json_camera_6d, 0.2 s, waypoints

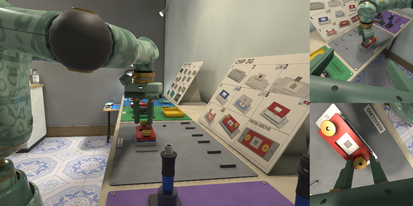R -36 55 605, -1 98 18, -95 -7 31, 33. L -229 -204 746, 67 60 -43, -70 32 -64, 110. Camera 220, 2 -98 -18
{"right": {"position": [-0.036, 0.055, 0.605], "rotation": [-0.319, 0.168, -0.933, -0.948, -0.066, 0.312], "gripper": 0.033}, "left": {"position": [-0.229, -0.204, 0.746], "rotation": [0.245, -0.735, -0.632, -0.697, 0.320, -0.642], "gripper": 0.110}}

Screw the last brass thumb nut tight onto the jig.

{"right": {"position": [-0.035, 0.055, 0.605], "rotation": [-0.043, 0.182, -0.982, -0.999, -0.017, 0.040], "gripper": 0.033}, "left": {"position": [-0.229, -0.204, 0.746], "rotation": [0.244, -0.735, -0.632, -0.697, 0.321, -0.642], "gripper": 0.110}}
